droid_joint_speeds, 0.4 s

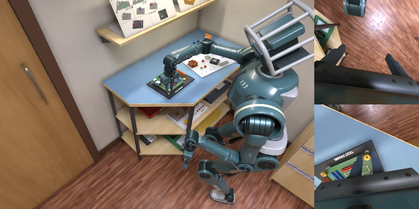R joints 83 27 -82 88 -97 95 -81, 497 -100 857, 0 0 -100, 61 79 -1, 24. L joints -11 -2 1 126 -2 -115 -2, 290 229 670, 0 0 -100, 0 100 0, 110. Torso joints 304. Base. Camera 274 792 1697, 22 -65 -73, -95 -31 -2

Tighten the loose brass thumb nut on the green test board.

[0.04, 0.02, -0.06, 0.02, 0.03, -0.05, -2.18, 0.79, 0.00, 0.00, 0.00, 0.00, 0.00, 0.00, 0.00, 0.00, 0.000, 0.000, 0.000, 0.000]
